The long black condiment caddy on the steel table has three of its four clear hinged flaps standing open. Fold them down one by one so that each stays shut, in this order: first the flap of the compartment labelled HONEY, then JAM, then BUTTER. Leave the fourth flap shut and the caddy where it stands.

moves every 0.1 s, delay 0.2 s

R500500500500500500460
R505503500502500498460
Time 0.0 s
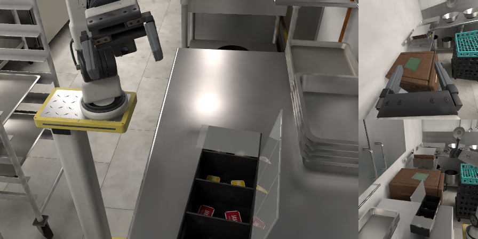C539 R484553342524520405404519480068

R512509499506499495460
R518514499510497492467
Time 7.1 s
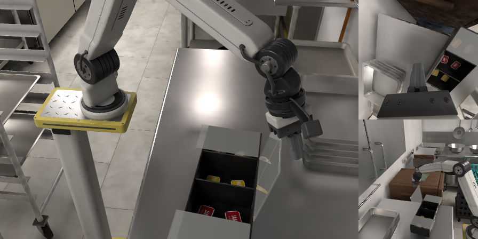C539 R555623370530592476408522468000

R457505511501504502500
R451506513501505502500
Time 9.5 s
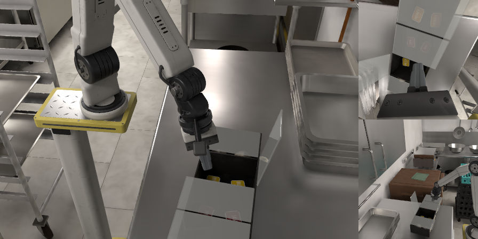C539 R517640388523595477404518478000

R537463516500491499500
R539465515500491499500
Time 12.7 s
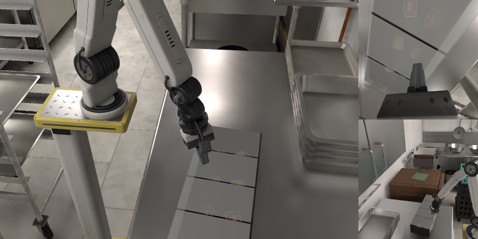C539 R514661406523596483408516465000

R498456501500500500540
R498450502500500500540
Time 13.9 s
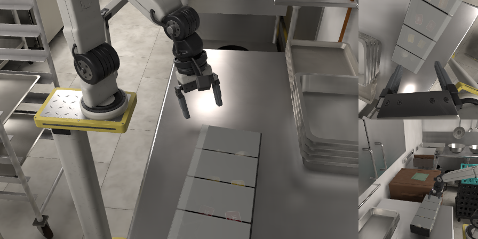C539 R512622408523596483408516465068

hold
hold
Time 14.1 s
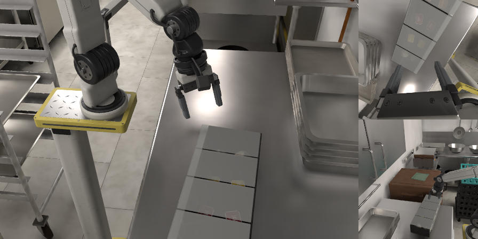C539 R513622408523596483408516465068

hold
hold
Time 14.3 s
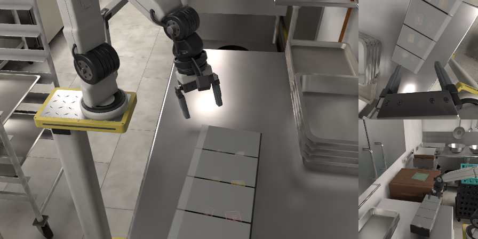C539 R513622408523596483408516465068

hold
hold
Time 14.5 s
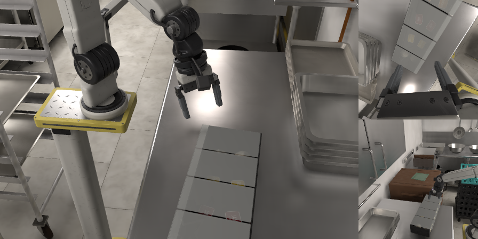C539 R513622408523596483408516465068

done
